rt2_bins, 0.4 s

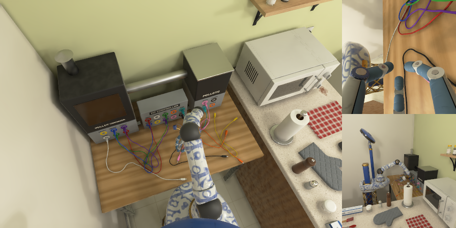R 432 -2 89, -51 63 -58, 38 -45 -81, 24, tips 0 -20 147, 18 10 147, -17 10 147. Base. Camera 9 180 1335, 47 -15 -87, -32 -95 -1

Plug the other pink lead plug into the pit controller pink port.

0 142 112 112 119 120 168 212 128 128 128 128 128 128 128 128 128 128 128 128
